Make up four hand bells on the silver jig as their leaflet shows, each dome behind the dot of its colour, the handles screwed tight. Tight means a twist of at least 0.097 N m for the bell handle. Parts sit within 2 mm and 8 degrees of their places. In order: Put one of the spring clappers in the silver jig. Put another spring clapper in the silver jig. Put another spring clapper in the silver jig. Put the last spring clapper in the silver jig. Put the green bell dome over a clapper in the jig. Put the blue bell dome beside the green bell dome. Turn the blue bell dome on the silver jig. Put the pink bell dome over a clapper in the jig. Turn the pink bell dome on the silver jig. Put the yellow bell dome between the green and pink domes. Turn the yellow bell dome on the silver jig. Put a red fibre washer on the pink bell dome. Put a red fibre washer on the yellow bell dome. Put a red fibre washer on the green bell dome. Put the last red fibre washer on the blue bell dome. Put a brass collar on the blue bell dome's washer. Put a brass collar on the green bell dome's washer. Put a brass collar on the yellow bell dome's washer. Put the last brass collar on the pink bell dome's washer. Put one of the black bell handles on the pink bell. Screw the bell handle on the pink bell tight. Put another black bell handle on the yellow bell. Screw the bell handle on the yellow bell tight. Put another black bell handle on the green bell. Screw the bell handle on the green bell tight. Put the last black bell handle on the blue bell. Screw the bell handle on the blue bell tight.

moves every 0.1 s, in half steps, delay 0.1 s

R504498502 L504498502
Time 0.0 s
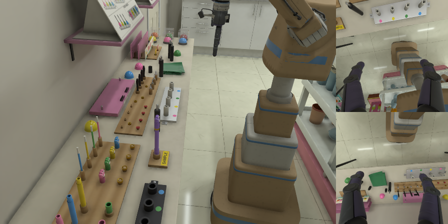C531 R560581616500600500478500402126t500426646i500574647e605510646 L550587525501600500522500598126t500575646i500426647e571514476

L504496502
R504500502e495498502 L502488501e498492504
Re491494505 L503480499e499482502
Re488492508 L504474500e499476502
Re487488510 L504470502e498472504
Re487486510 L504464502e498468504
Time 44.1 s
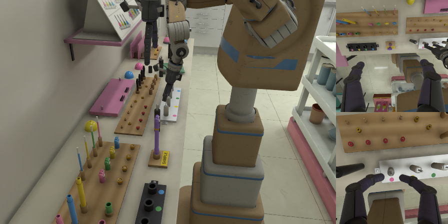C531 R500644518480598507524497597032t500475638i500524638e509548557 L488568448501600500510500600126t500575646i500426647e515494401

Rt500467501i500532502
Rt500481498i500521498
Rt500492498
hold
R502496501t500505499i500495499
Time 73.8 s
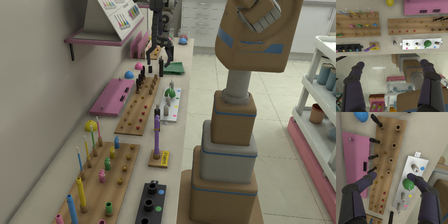C531 R487629585482598502598518513071t500456646i500544647e515535626 L491568485501600500510500600126t500575646i500426647e518494438

R454502594516436514500
R453510586516438514500
R448526578520438513500e516506529
R443542565522438514500e506530516
R437552558525438513500e503552512
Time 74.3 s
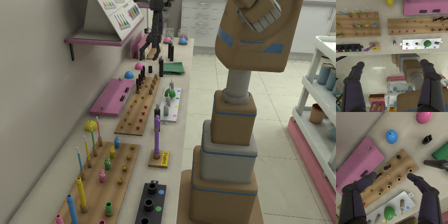C531 R472633609469595504569520569071t500456646i500544647e522533640 L491568485501600500510500600126t500575646i500426647e518494438

R437554553525442513500e504560506
R441556550525444513500e504560502
R447554546523448512500e498558490
R454544539521456511500e499552488
R465530526516466509500e498542486
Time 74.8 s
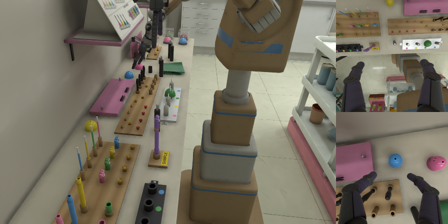C531 R455649624458590505523505597071t500456646i500544647e523548641 L491568485501600500510500600126t500575646i500426647e518494438

R481524513508480506500e500532489
R493518506505492504500
hold
R503500497
hold
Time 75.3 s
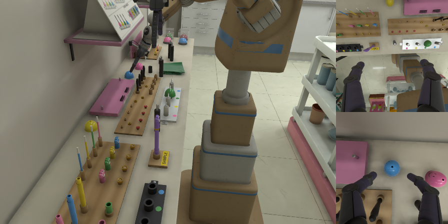C531 R451654627454589505510500599071t500456646i500544647e523555639 L491568485501600500510500600126t500575646i500426647e518494438

hold
hold
hold
R503496497
R502496496
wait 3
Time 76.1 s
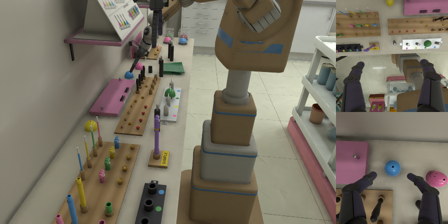C531 R451654626454589505511500599071t500456646i500544647e523555639 L491568485501600500510500600126t500575646i500426647e518494438

R499506502
R494516504499498502500
R488526501
R484530502
R484532502
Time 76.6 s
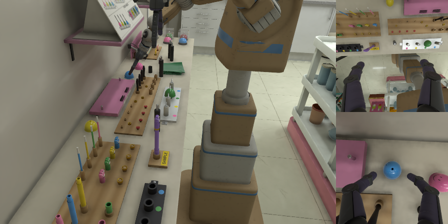C531 R448659627453588504510500600071t500456646i500544647e522558636 L491568485501600500510500600126t500575646i500426647e518494438

R487528501
R491518500
R496510500t500505500i500495500
R500504500
Rt500505500i500495500
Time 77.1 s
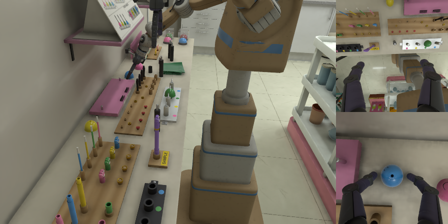C531 R445666627453588504510500600067t500459646i500542647e521567628 L491568485501600500510500600126t500575646i500426647e518494438

R503498499t500505500i500495500
Rt500505500i500495500
Rt500505500i500495500
Rt500505500i500495500
Rt500505500i500495500
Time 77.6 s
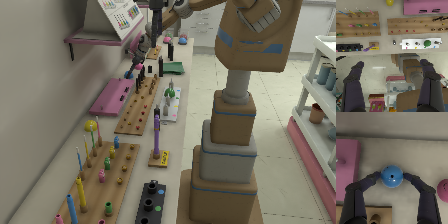C531 R444666627453588504510500600053t500466646i500535647e521568627 L491568485501600500510500600126t500575646i500426647e518494438

Rt500502500i500495500
Rt500503499i500495499
Rt500507498i500490498
Rt500511497i500484496
Ri500485497
Ri500484497
Rt500510498
R504494500
hold
R504494500
hold
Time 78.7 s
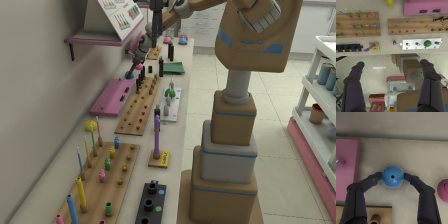C531 R444666627453588504510500600048t500469646i500533646e521567627 L491568485501600500510500600126t500575646i500426647e518494438

hold
R507480499
R510462498
R521440498501496498500
R529418498501492498500
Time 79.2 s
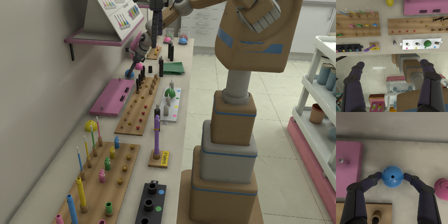C531 R445662627453588504510500600048t500469646i500533646e521563631 L491568485501600500510500600126t500575646i500426647e518494438

R539402495500490500500
R546404490500488500500
R560418472501488498500
R572444455499488497500
R580468441499488497500
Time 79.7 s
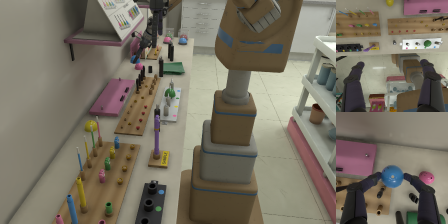C531 R456639624452588501501499600048t500469646i500533646e527543648 L491568485501600500510500600126t500575646i500426647e518494438

R584490434501490498500
R583498431501490498500
R584498428501490498500
R586498429500490500500e485502480
R586500429498490499500e475500473
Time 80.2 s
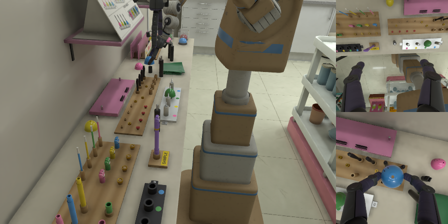C531 R478635606453588496491499600048t500469646i500533646e529540651 L491568485501600500510500600126t500575646i500426647e518494438

R583500430499490497500
R581498431501490498500
R576500437500490500500
R566506444500492500500
R552520457501492498500
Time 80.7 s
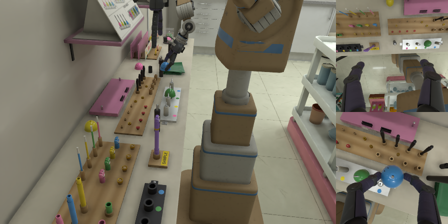C531 R501636588453588491481500598048t500469646i500533646e521542638 L491568485501600500510500600126t500575646i500426647e518494438

R531530474501494498500
R516536489500496500500e509548508
R507540499e523556532
R503540503500498500500e527546534
R504536502e522534525
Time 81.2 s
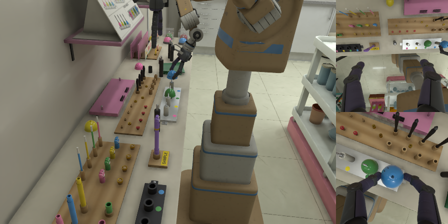C531 R508645581454588489476500597048t500469646i500533646e519554632 L491568485501600500510500600126t500575646i500426647e518494438

R503526499e515524515
R503518499e510516511
Re508506508
R502500501
hold
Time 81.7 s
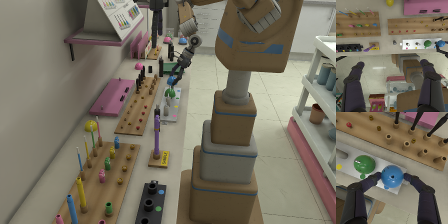C531 R508652581455588489476500597048t500469646i500533646e522560636 L491568485501600500510500600126t500575646i500426647e518494438

hold
hold
R503496499
hold
R501496498
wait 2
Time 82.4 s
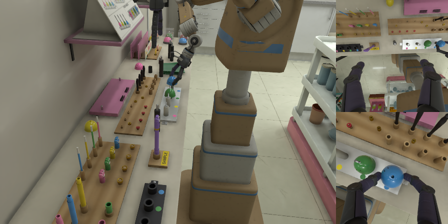C531 R508652581455588489476500597048t500469646i500533646e523560636 L491568485501600500510500600126t500575646i500426647e518494438

R502498501
hold
R503500499
R502506496
R502510496
R503508499e509514504
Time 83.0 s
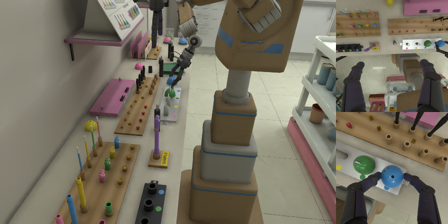C531 R508653581455588489476500597048t500469646i500533646e523560636 L491568485501600500510500600126t500575646i500426647e518494438

R502506501e508510506
Re505504504
hold
R503496499
hold
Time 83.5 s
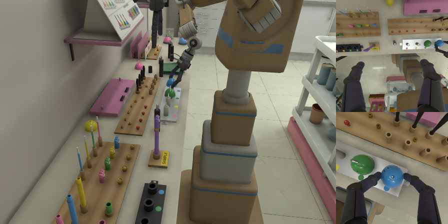C531 R508655581455588489476500597048t500469646i500533646e524563637 L491568485501600500510500600126t500575646i500426647e518494438

R503502499
R503512499
R503518499
R501514498e509516504
R501508498e510514507
R502502501
